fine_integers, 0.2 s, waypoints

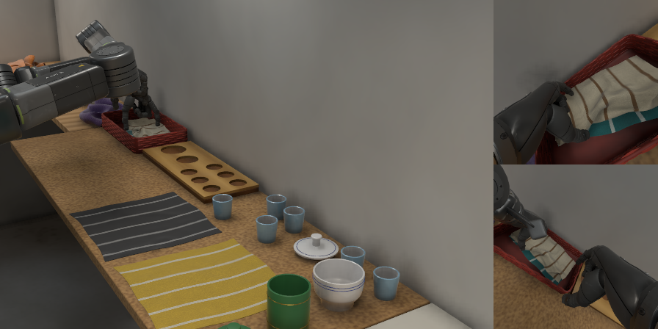R 629 32 142, 1 10 -99, 98 -20 -1, 48, tips 15 4 125, 15 90 125, 6 44 75, -10 41 66, -21 39 60. L 755 165 22, -8 -8 -99, -93 37 4, 55, tips 15 -4 125, 16 -103 122, 6 -44 74, -10 -40 66, -21 -39 59. Base. Camera -381 -1375 602, 68 65 -35, 69 -72 0
62878,3166,14165,-23782,-19379,-1179,4769,1491,382,12458,1485,8951,12540,650,4351,7468,-988,4069,6581,-2108,3907,5979,75516,16497,2166,17044,-25058,413,5452,1463,-362,12455,1560,-10257,12218,618,-4370,7423,-1010,-4001,6614,-2130,-3928,5939,0,0,0

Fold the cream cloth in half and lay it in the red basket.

62885,3159,14171,-23785,-19382,-1179,4739,1488,368,12456,1488,8970,12540,651,4352,7479,-993,4069,6557,-2164,3920,5938,75235,16611,2107,17033,-25047,402,5660,1463,-262,12455,1560,-10357,12318,613,-4375,7473,-1018,-4003,6630,-2111,-3906,5972,-2,0,1
